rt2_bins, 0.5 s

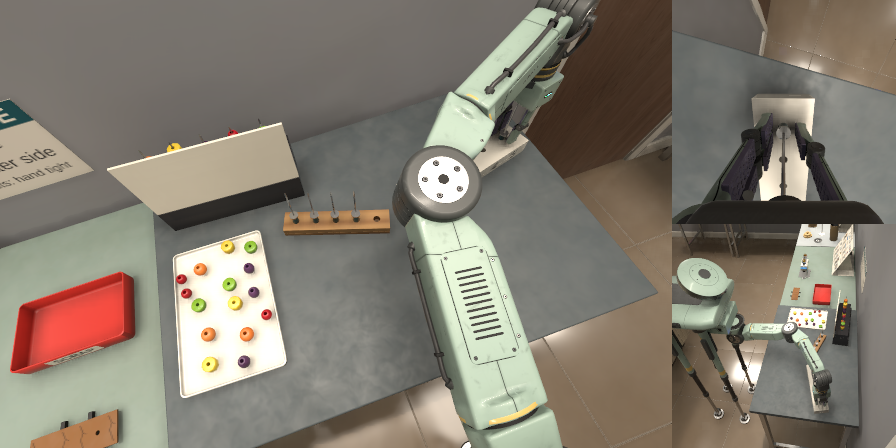R 765 -343 920, 0 0 -100, -97 -23 0, 28. Base. Camera 382 125 1486, 48 -8 -88, -34 -94 -10

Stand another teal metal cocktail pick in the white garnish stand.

0 121 169 153 128 128 114 195 128 128 128
